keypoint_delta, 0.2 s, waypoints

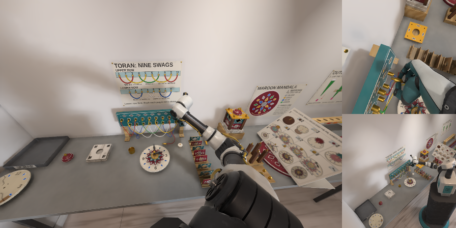R 36 509 627, -62 70 34, 76 64 7, 2, tips 17 34 106, 19 57 108, 7 45 64, -10 42 56, -22 42 51. Base. Head -45 35. Camera 717, 0 58 82, 100 0 0

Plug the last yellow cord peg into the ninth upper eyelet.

R501500501503502500496497500t500504498i501495497m500500500r500500501l501500500
